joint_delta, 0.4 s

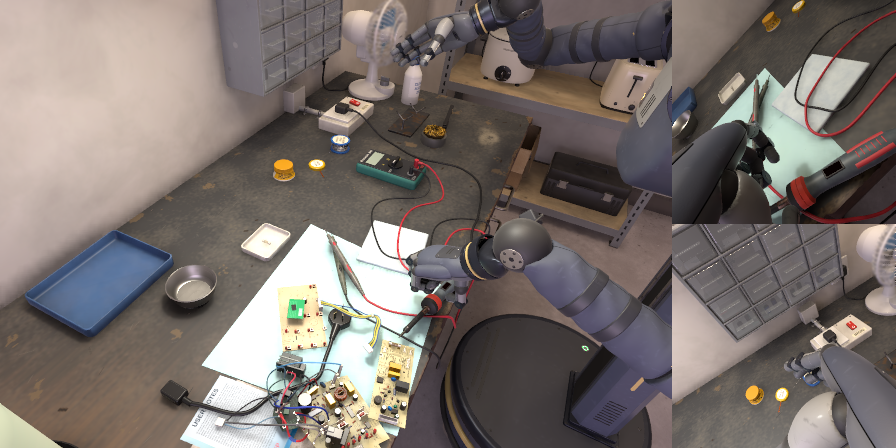R joints 61 27 -54 123 27 -95 132, 554 -20 1066, 43 70 -58, 75 -63 -20, 96, tips 15 -12 123, 21 106 124, 4 106 125, -13 107 122, -28 104 102. L joints -32 31 20 137 39 -70 -2, 336 320 798, 0 0 -100, -98 22 0, 29, tips 16 -17 107, 16 -78 107, 6 -44 74, -10 -40 66, -21 -39 59. Torso joints 664. Camera 269 852 1383, 34 -68 -65, -88 -48 4

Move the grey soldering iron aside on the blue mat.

R501500500500501499500500 L495493493490493514489499t500500500i500500500m500500500r500500500l500500500
